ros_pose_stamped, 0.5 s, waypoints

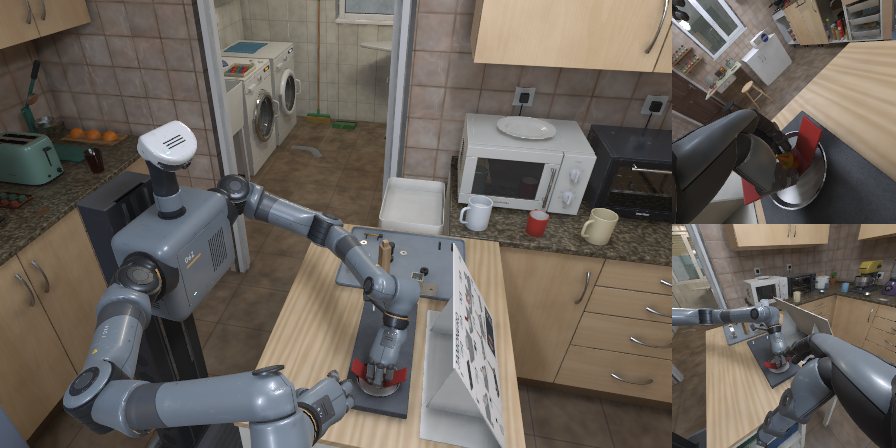R 545 -322 298, -49 43 -76, 66 75 0, 96, tips 17 -13 122, 29 106 123, 6 107 125, -18 107 121. L 617 -53 55, 0 1 -100, 6 100 1, 25, tips 18 -25 123, 25 -67 124, 6 -67 124, -13 -40 67. Base. Camera 755 -775 1005, -27 78 -56, 95 33 0
right_pose: {position: {x: 0.5453, y: -0.3217, z: 0.2980}, orientation: {x: -0.334, y: -0.878, z: -0.120, w: 0.323}}
right_gripper: {position: 0.0960}
right_thumb: {thumb_x: 0.0169, thumb_y: -0.0128, thumb_z: 0.1219}
right_index: {index_x: 0.0291, index_y: 0.1060, index_z: 0.1235}
right_middle: {middle_x: 0.0056, middle_y: 0.1070, middle_z: 0.1246}
right_ring: {ring_x: -0.0180, ring_y: 0.1069, ring_z: 0.1211}
left_pose: {position: {x: 0.6173, y: -0.0531, z: 0.0545}, orientation: {x: 0.028, y: 1.000, z: 0.004, w: 0.002}}
left_gripper: {position: 0.0252}
left_thumb: {thumb_x: 0.0177, thumb_y: -0.0252, thumb_z: 0.1232}
left_index: {index_x: 0.0253, index_y: -0.0666, index_z: 0.1244}
left_middle: {middle_x: 0.0056, middle_y: -0.0671, middle_z: 0.1242}
left_ring: {ring_x: -0.0131, ring_y: -0.0401, ring_z: 0.0666}
base: {forward: 0.0000, left: 0.0000, turn_left: 0.000}

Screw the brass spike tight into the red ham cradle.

right_pose: {position: {x: 0.5446, y: -0.3209, z: 0.2985}, orientation: {x: -0.334, y: -0.878, z: -0.119, w: 0.322}}
right_thumb: {thumb_x: 0.0168, thumb_y: -0.0127, thumb_z: 0.1219}
right_index: {index_x: 0.0291, index_y: 0.1059, index_z: 0.1235}
right_ring: {ring_x: -0.0180, ring_y: 0.1068, ring_z: 0.1211}
left_pose: {position: {x: 0.6159, y: -0.0540, z: 0.0548}, orientation: {x: -0.331, y: 0.944, z: 0.000, w: 0.002}}
left_gripper: {position: 0.0191}
left_thumb: {thumb_x: 0.0166, thumb_y: -0.0302, thumb_z: 0.1232}
left_index: {index_x: 0.0253, index_y: -0.0664, index_z: 0.1245}
left_middle: {middle_x: 0.0056, middle_y: -0.0635, middle_z: 0.1242}
left_ring: {ring_x: -0.0131, ring_y: -0.0402, ring_z: 0.0662}
